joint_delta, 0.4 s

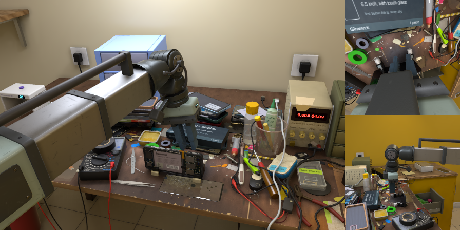R joints -75 93 114 114 -12 -90 -13, 290 699 69, 21 -1 -98, 98 -4 21, 21. Camera 464 88 512, -29 83 -49, 95 29 -6

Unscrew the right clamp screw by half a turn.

R488482497497400537521500
